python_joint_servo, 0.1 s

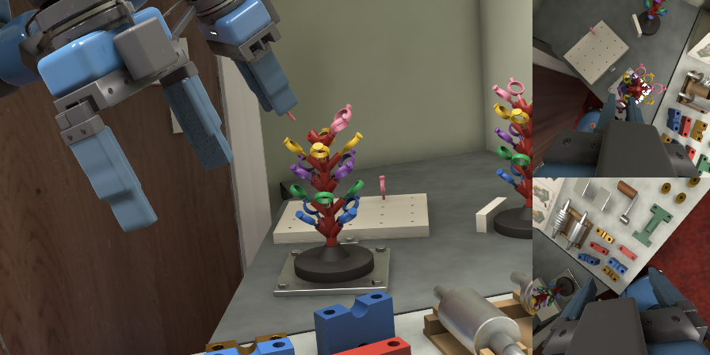R joints -2 -8 130 0 -102 31, 433 -205 213, 34 1 -94, -46 -87 -18, 94. L joints -23 5 114 -23 -104 42, 496 133 217, 36 26 -89, 48 -87 -6, 22. Torso joints 788. Base. Camera 548 -781 350, -8 97 -24, 99 5 -11
right.servo_j([-0.028, -0.138, 2.262, 0.004, -1.774, 0.549])
right.gripper.move(0.094)
left.servo_j([-0.398, 0.088, 1.995, -0.402, -1.808, 0.740])
left.gripper.move(0.022)
torso.move(0.788)
base.move(0.000, 0.000, 0.000)

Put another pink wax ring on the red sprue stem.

right.servo_j([-0.029, -0.137, 2.261, 0.003, -1.774, 0.550])
left.servo_j([-0.530, 0.101, 1.944, -0.530, -1.774, 0.957])
left.gripper.move(0.021)
